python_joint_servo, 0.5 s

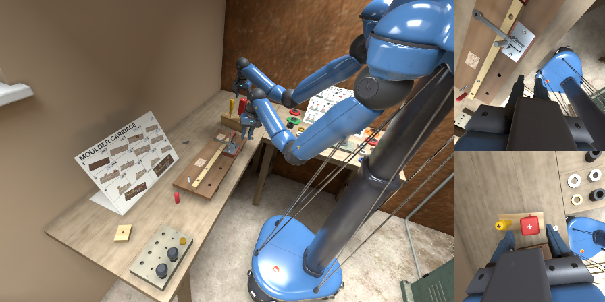R joints 11 33 81 -21 -110 73, 600 -395 251, -2 -34 -94, -100 5 1, 66. L joints -40 20 93 -5 -110 -25, 458 -76 190, 8 3 -100, -88 -46 -9, 23. Torso joints 785. Base. Camera 233 811 814, 27 -73 -63, -91 -40 8
right.servo_j([0.197, 0.579, 1.414, -0.364, -1.923, 1.282])
right.gripper.move(0.066)
left.servo_j([-0.693, 0.351, 1.627, -0.080, -1.927, -0.429])
left.gripper.move(0.023)
torso.move(0.785)
base.move(0.000, 0.000, 0.000)

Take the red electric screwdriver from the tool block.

right.servo_j([0.190, 0.588, 1.352, -0.366, -1.886, 1.355])
left.servo_j([-0.443, 0.118, 2.010, -0.147, -1.980, -0.283])
